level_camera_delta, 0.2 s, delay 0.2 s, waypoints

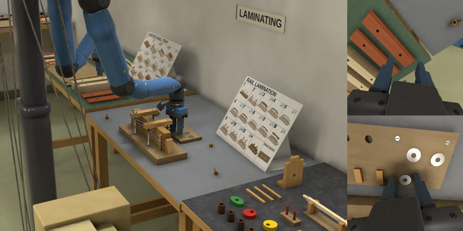R 20 901 2140, 0 100 0, 69 0 -73, 34. L -356 738 2522, 4 99 9, -40 10 -91, 44. Base. Camera 935, 0 36 93, 100 -1 0

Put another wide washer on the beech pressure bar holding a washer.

R500505500500500500500 L500500500 B500499500
